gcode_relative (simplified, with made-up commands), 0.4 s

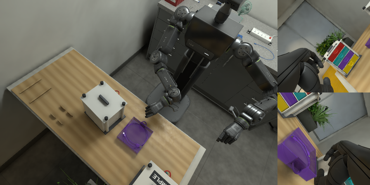R 650 -2 103, 40 -36 -84, 89 -8 46, 12, tips 15 22 90, 15 57 92, 6 36 62, -9 34 56, -18 33 50. L 592 355 257, 52 -2 -86, -81 30 -50, 15, tips 14 -20 90, 14 -59 92, 6 -37 62, -8 -34 55, -18 -33 50. Base. Camera 1061 97 1010, -47 -22 -85, -61 78 14

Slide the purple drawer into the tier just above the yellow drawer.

T1 G91 G1 X0.7 Y-0.6 Z-0.4 A0.0 B0.0 C0.0 S12.0
T2 G91 G1 X0.8 Y-0.6 Z-0.2 A0.0 B0.0 C0.0 S14.9
